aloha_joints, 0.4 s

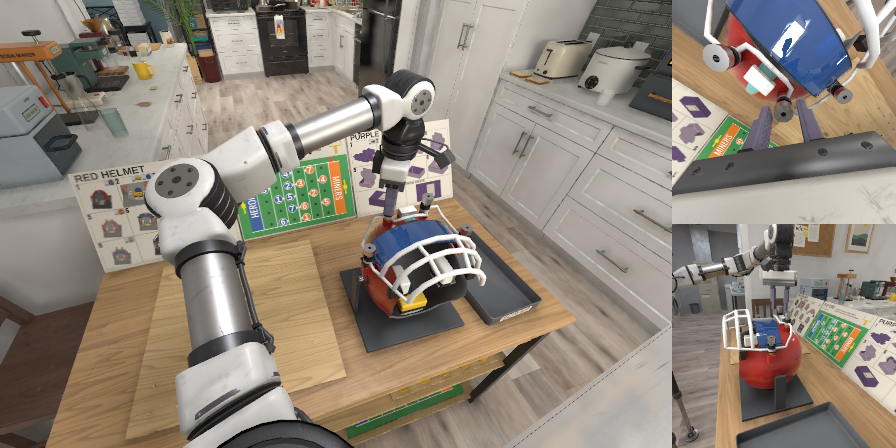R joints -7 102 78 94 77 101 43, 625 -346 321, 0 0 -100, -73 68 0, 34. Torso joints 688. Base. Head -25 43. Camera 245 -36 705, 66 -31 -68, -43 -90 0
[-0.117, 1.779, 1.364, 1.647, 1.339, 1.755, 0.743, 0.31, 0.688, 0.000, 0.000, 0.000, -0.443, 0.751]

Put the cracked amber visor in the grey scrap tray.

[-0.253, 1.888, 1.357, 1.727, 1.219, 1.728, 0.515, 0.31, 0.687, 0.000, 0.000, 0.000, -0.446, 0.750]
